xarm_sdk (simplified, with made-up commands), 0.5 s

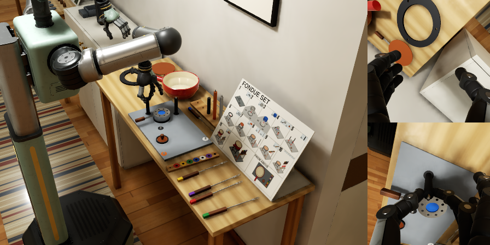R 423 -65 99, 0 0 -100, 89 45 0, 11, tips 0 -16 144, 23 77 145, 0 13 146, -23 77 145. L 492 422 203, 24 -24 -94, -53 78 -33, 88, tips 0 54 145, 23 -52 147, 0 -52 147, -23 -52 147. Base. Camera -223 -1559 1135, 40 71 -59, 87 -49 -1
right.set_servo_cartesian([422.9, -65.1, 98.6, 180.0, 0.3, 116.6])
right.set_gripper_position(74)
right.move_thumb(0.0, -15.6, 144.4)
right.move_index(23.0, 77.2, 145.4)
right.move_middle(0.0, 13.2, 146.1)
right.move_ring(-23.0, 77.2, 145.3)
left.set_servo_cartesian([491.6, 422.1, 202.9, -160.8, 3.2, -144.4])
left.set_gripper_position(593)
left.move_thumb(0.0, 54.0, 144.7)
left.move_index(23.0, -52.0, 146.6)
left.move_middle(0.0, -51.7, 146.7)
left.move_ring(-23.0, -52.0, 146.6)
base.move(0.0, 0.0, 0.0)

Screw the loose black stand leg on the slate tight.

right.set_servo_cartesian([422.3, -64.4, 99.7, 179.7, 0.1, 128.9])
right.set_gripper_position(88)
right.move_thumb(0.0, -17.4, 144.5)
right.move_index(23.0, 78.3, 145.1)
right.move_middle(0.0, 14.1, 145.3)
right.move_ring(-23.0, 77.1, 145.7)
left.set_servo_cartesian([491.6, 421.9, 203.0, -160.8, 3.3, -144.4])
left.set_gripper_position(598)
left.move_thumb(0.0, 54.0, 144.8)
left.move_index(23.0, -52.4, 146.6)
left.move_middle(0.0, -52.0, 146.7)
left.move_ring(-23.0, -52.3, 146.6)
base.move(-0.1, 0.1, 0.0)
